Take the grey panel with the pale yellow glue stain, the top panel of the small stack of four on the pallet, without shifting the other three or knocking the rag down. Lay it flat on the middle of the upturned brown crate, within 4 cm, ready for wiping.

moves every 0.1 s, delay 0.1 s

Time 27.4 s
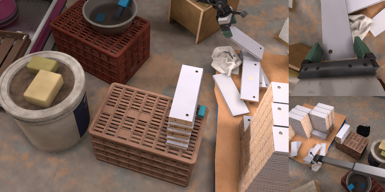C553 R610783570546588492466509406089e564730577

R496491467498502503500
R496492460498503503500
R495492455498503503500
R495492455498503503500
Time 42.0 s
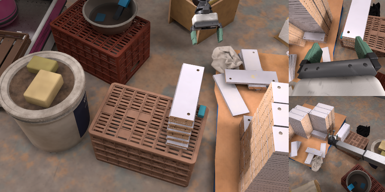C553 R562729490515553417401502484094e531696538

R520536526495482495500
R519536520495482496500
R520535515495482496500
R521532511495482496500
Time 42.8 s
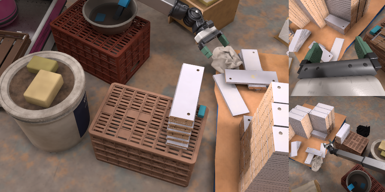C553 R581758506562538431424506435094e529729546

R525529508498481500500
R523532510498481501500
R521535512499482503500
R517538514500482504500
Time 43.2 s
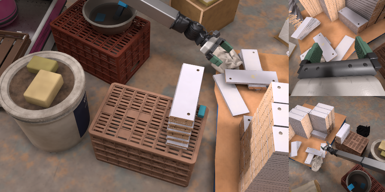C553 R592772509579536450445503416094e532743540

R514539516500482505500
R512539516501482507500
R512536515501484508500
R512533512501485509500
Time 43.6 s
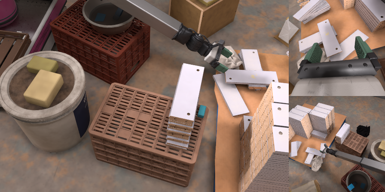C553 R599790516586543472469500405094e536756536

R515528509502487510500
R518524506502489509500
R518519505501491507500
R515515504501494505500
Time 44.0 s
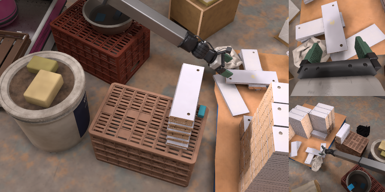C553 R605803520583555490488499401094e544764532

R509509502
R504503501
hold
hold
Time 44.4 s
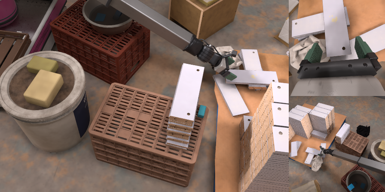C553 R610809521581559495494500400094e549767531

hold
R499501500
R499504501
R499507501
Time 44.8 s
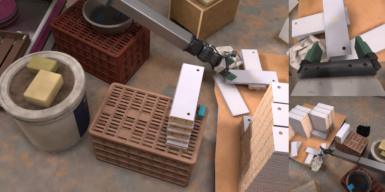C553 R610809522581559495494500400094e549768531

R499507501
R500507501
R500507501
R500507500
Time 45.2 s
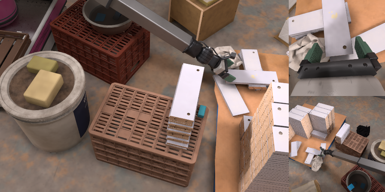C553 R610813522581559495494500400094e549771531

R499506499
R499504500
R499504500
R500503500
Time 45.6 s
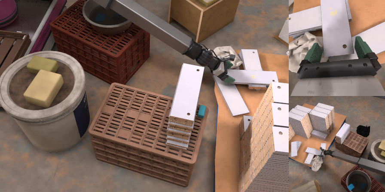C553 R609816522581558495494500400094e549774531

R500501500
R500499500
R500499500500500500481
hold
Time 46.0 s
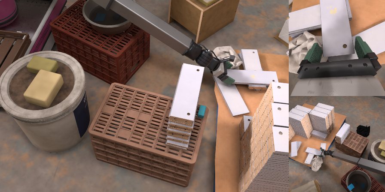C553 R610818522581558495494500400094e549776531

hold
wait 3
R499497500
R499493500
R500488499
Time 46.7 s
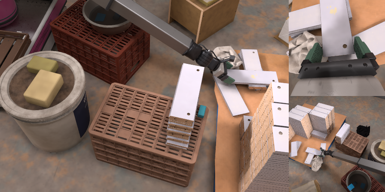C553 R610818522581559495494500400089e549776531

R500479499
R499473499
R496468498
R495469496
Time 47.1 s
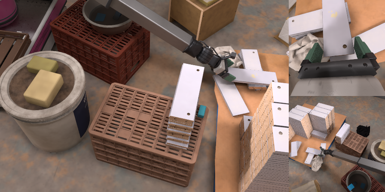C553 R609811522581559495494500400090e549769531

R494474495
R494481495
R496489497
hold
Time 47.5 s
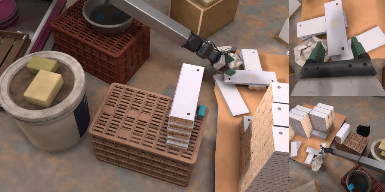C553 R607800520581559495494500400075e546760530

hold
R502502501500500500519
R505507503
R507512504
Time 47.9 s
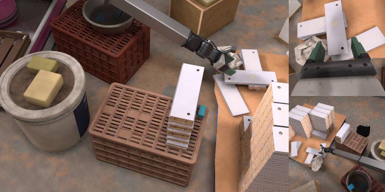C553 R607800520581559495494500400076e546760529

R507515503
R506517503
R505516502
R503514501
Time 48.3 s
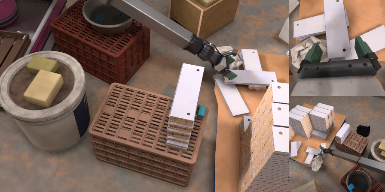C553 R610807521581559495494500400094e549766531

R501512500
R500510500
R499508500
R499507500
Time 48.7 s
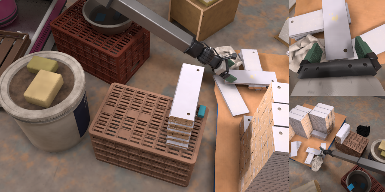C553 R611814522581559495494500400094e551772531

R500506500
R500505500
R499503500
R499502500
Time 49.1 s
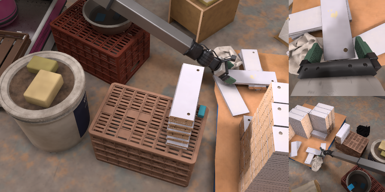C553 R611817522581559495494500400094e551775531

hold
R500499499
R500498499500500500481
R500498500
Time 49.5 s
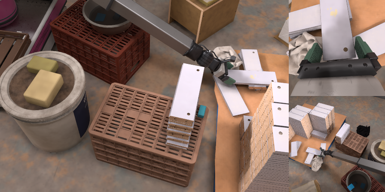C553 R611818522581559495494500400094e551776531

hold
hold
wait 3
R500495500
R500491500
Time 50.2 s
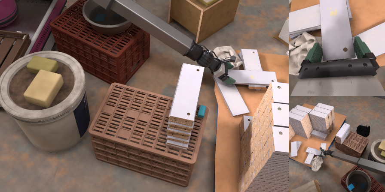C553 R611818522581559495493500400089e551777531

R500486500
R500482500
R499477500
R499474499
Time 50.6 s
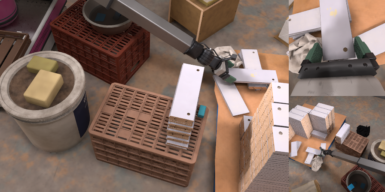C553 R611814522580559495494500400089e551772531

R498474498
R497475497500500498500
R495479497
R495484497
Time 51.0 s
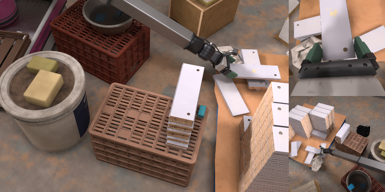C553 R610805521581559495494500400089e549763531

R497490498
hold
hold
hold
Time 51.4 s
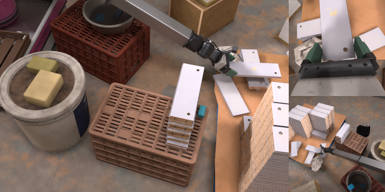C553 R609801520581559495494500400089e548760530

R492490499500502496500
R483481498500504493500
R474470497500507491500
R469463497499510490500
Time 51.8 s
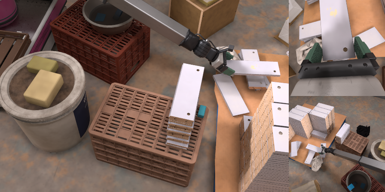C553 R604796520584554491490500401089e543759531

R465458497499512490500
R466457496499513491500
R470459496499512494500
R474462496498511496500
